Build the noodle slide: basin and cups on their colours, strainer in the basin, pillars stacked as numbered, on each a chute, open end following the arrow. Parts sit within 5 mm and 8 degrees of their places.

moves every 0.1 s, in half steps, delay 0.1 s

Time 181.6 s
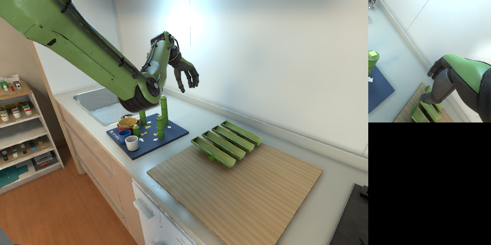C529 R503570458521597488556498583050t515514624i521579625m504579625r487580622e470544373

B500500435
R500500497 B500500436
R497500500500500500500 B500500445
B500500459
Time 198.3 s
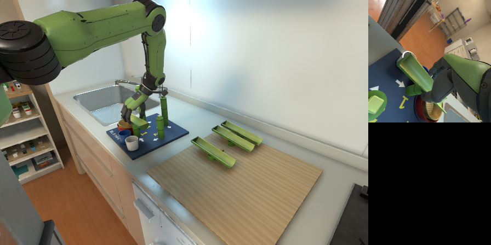C529 R440604454479596520425497434043t516517624i521574625m504575625r487570622e472500423

R499452504486506509500t499493500i500508500m500507500r500511500
R499452504483512506500t499495500i500506500m500505500
R501468502487510505500t499497500
Rr501502500
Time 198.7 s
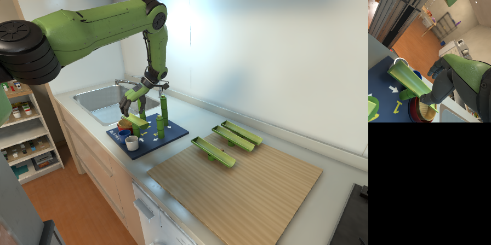C529 R440595454475596511422486439055t515511624i521581625m504581625r487580622e473498421

R499498498t500501500
hold
hold
R500494500e498492501
R500482500e498480501
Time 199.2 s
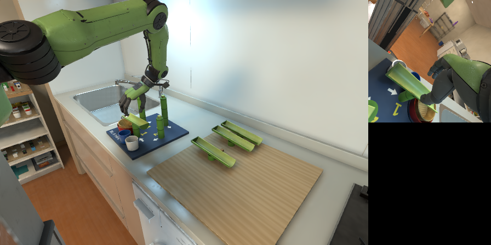C529 R440595454474596510422485439055t515512624i521581625m504582625r488581622e474498421

R500468500e498466501
R499456498e500458500
R499444498e500452500
R499442498e500450500
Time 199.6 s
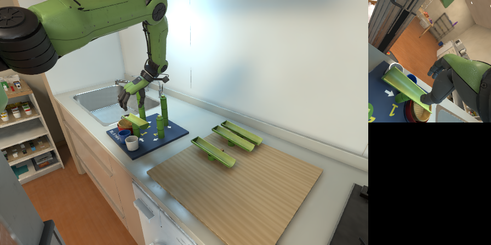C529 R440587454474596510422485439055t515512624i521581625m504582625r488581622e474492421

R499446498e500452500
R499452498e498454501
R499452498501500497500e498454501
R501450497e498452501
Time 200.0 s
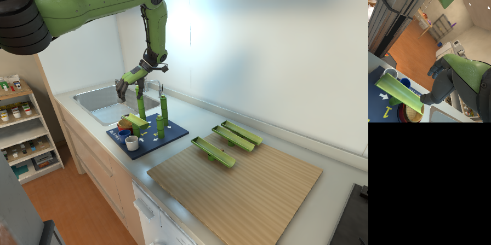C529 R439576454473596510422484439055t515512624i521581625m504582625r488581622e474481420

R501448497e500454500
R501450497e500454500
R499452498e500454500
R499452498e500454500
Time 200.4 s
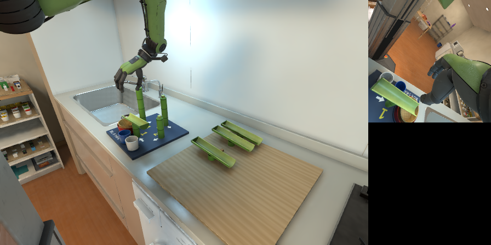C529 R440566454474596509422484439055t515512624i521581625m504582625r488581622e474471421

R499454496e500454500
R499462498e500456500
R501474497e500468500
hold
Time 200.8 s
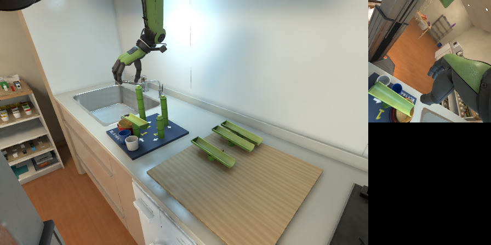C529 R439558454474596510422485439055t515512624i521581625m504582625r488581622e474462421

R500498500
hold
hold
hold
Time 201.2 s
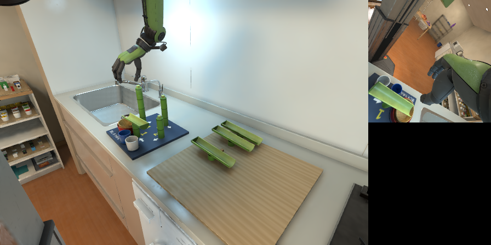C529 R440557454474596510422485439055t515512624i521581625m504582625r488581622e474460421

hold
B495500504
B485500511
B473500520
B463499528
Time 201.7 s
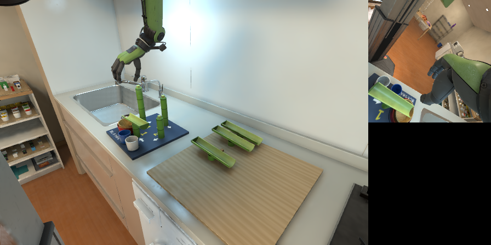C529 R439557453474596509423485439055t515512624i521581625m504582625r488581622e473460420

B453498536
R498496494 B445498542
B438497545
B434497549
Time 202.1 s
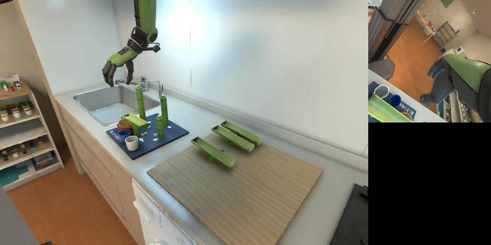C529 R433557441474596507429485431055t515512624i521581625m504582625r488581622e471460411

B431497552
B429497552
B429496553
B432497551
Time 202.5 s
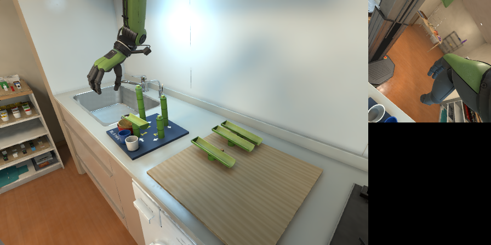C529 R428557421473596503440485422055t515512624i521581625m504582625r488581622e469460397

B437497546
B443498541
B450498537
B459498530
